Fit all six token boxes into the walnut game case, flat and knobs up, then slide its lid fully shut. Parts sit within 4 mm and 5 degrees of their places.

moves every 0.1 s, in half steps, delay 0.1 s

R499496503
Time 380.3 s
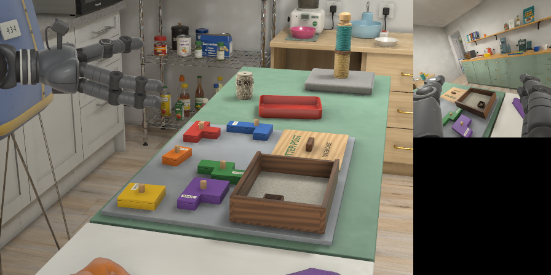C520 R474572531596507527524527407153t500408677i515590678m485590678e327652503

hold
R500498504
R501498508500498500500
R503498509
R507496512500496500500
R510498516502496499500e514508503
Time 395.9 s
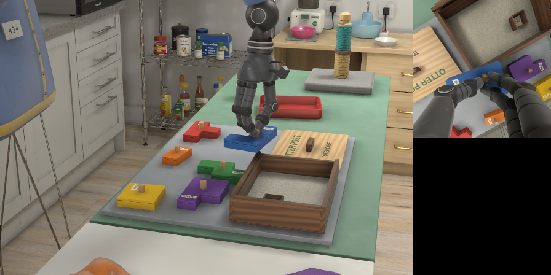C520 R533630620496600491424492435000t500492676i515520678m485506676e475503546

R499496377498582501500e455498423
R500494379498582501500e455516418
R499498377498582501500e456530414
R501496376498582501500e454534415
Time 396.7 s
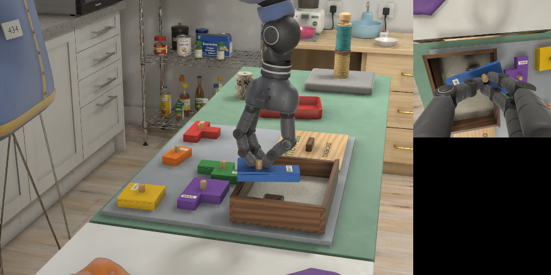C520 R533630569490600500410491543000t500492676i515520678m485506676e455510512

R499508475498518501500e495518487
R499508492498508501500e500512496
hold
hold
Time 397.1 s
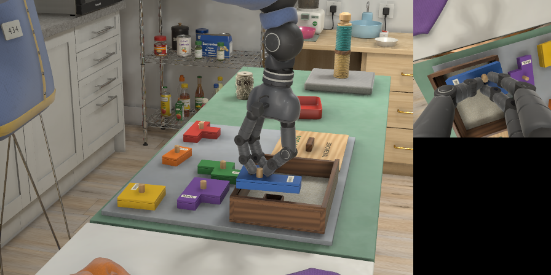C520 R533632561490599502419491558000t500492676i515520678m485506676e452513508

hold
Rt500505498i500492497
hold
R500496504
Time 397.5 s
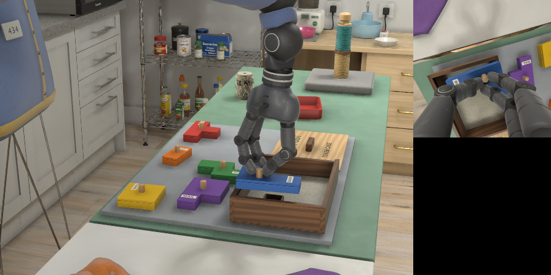C520 R533632561490599501419491558000t500491676i515520678m485506676e452513508

hold
hold
R499496503
hold
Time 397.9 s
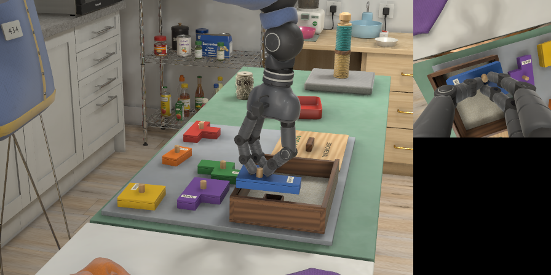C520 R533632562490599501419491558000t500491676i515519678m485506676e453513508

hold
R500498496504506494500
R503502490508512493500
R501510491
R499518498
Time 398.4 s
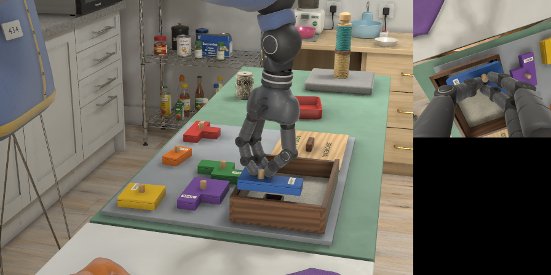C520 R534632560493600505422491562000t500491676i515519678m485506676e450514505

R500524504499500498500
R500524504
R494522500
R490518497
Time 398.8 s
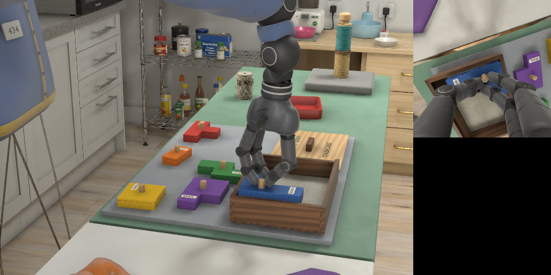C520 R534638560494600505422492562000t500491676i515519678m485506676e450518503

R493514498
R496512501
R499512503
R498512501
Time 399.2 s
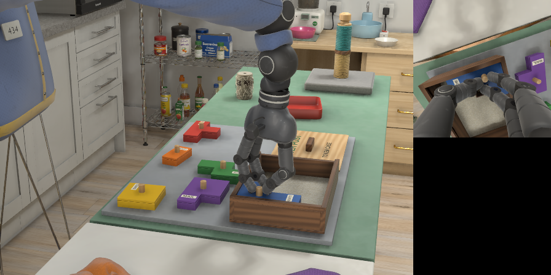C520 R533642560494600505422492562000t500491676i515519678m485506676e450520502

R498516501e507512502
R498520501e507512502
R499518503e507512502
R500512504
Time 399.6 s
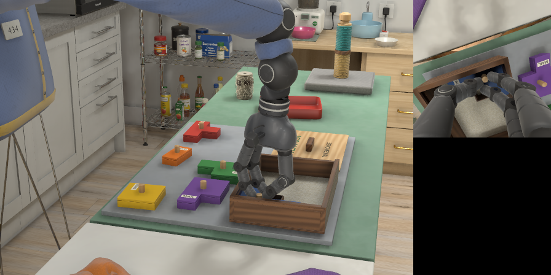C520 R533646560494600505422492562000t500491676i515519678m485506676e451522503

R499506503
R499502503
hold
hold
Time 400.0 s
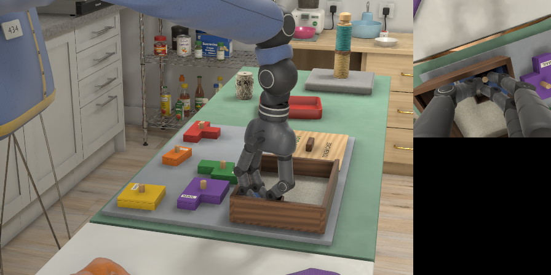C520 R533648560494600505422492562000t500491676i515519678m485506676e452523503

hold
R499496503500496500500t500503499i500496499
R499496503500490500500t500500499i500499500m500499500
Rt500498500i500502500m500502500
R499490503t500497500i500503500m500503500
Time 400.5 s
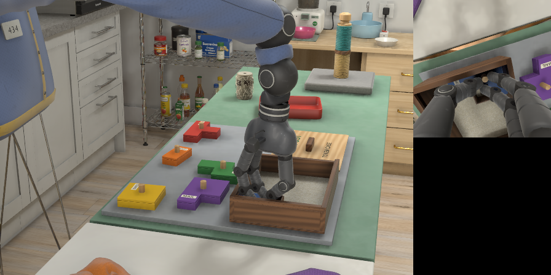C520 R533648560494600505421492560000t500491676i515520678m485506676e452523503

R498472501t500496500i500504500m500505500
R496450501t500490500i500508500m500512501
R495430504t500487500i500508500m500515501
R490424508500502500500t500489501i500504500e485464501
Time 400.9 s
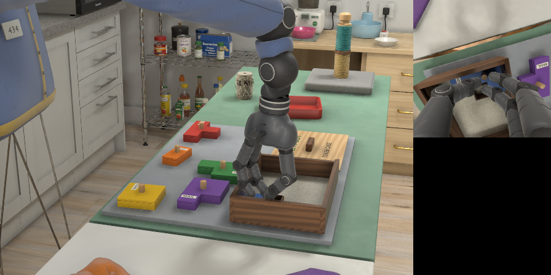C520 R533643560494600505419492558010t500485676i515524678m485511677e451520503

R467442514500510500500i500499500m500508501e474474488
R438468523500518500500i500496500e464494471
R409488531503526501500e451510454
R390494543504530500500e446514452
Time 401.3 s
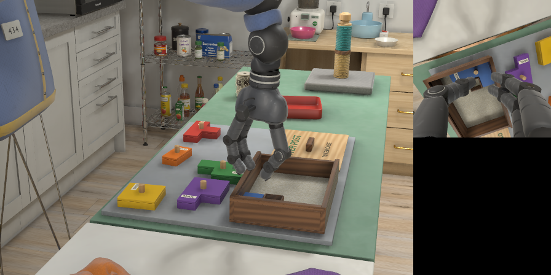C520 R527632562495600505423492564028t500475677i515527678m485524678e445515500

R379498547503534501500e443518450
R376496550503536501500e444522452
R377496549504536500500e443520455
R377498547505536502500e448518462
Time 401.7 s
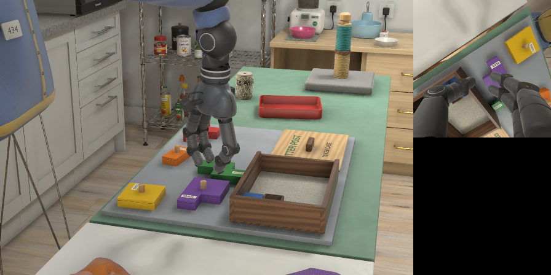C520 R506632570497600508438492578028t500475677i515525678m485524678e433517489

R377500547505534502500e451518465
R384506545505532502500e457520471
R409526536503526503500e475526477
R437546525503518503500e490536484
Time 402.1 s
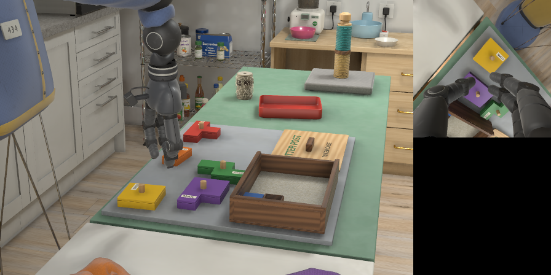C520 R478632580500599511462489592028t500475677i515525678m485524678e423520483

R469554515503508503500
R489548506
R496528501
hold
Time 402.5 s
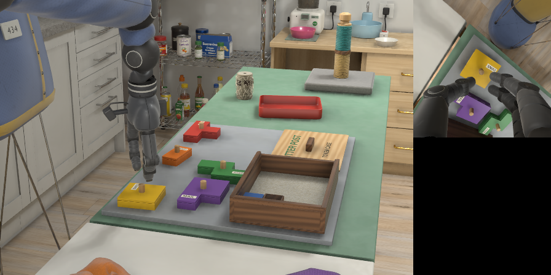C520 R470642584500599513470487595028t500475677i515525678m485524678e424526481

R497498503
hold
R499500503t500505500i500496500m500496500
R499510503500502500500i500495500m500495500
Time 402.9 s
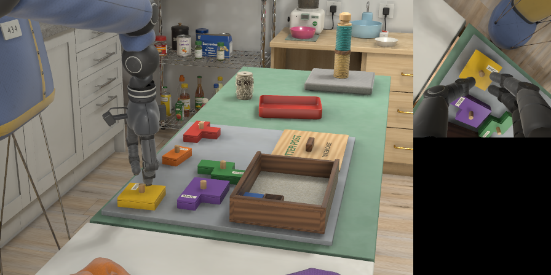C520 R469644584499599513470487595028t500475677i515525678m485524678e424527481

R497524503t500506500i500495500m500495500
R497530503t500505500i500495500m500495500
R499526503t500505500i500495500m500495500
R499514503t500505500i500495500m500495500
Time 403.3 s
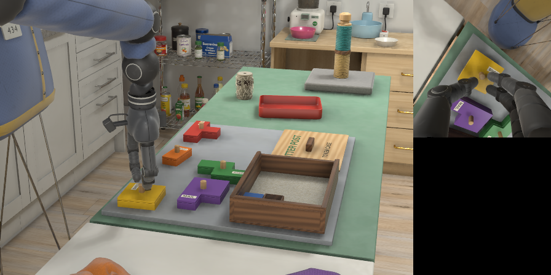C520 R469648584499599513471487595016t500481677i515520678m485519678e425530481

Rt500505500i500495500m500495500
Rt500505500i500499500m500495500
Rt500501500m500495500
Rm500495500
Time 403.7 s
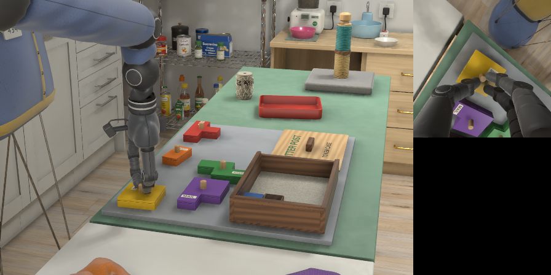C520 R469650584499599513471487595007t500486677i515516679m485514678e426531481

Rt500499499m500495500
Rt500504499i500496499m500499499
Rt500508497i500494498m500498498
Rt500510497i500493498m500497498
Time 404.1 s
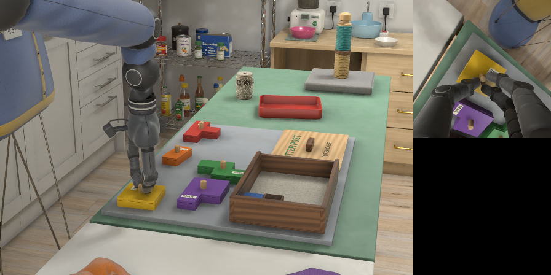C520 R469650584499599513471487595004t500486677i515517679m485508678e426532481

hold
Rt500507497i500492497
hold
Ri500491497
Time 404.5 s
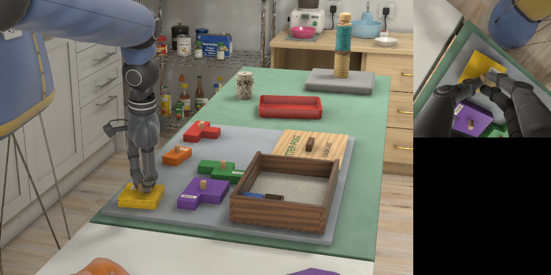C520 R469650584499599513471487595000t500489676i515517679m485505676e426532481

R499494503
R499476503e491484499
R499454503
R499432503
R501420502
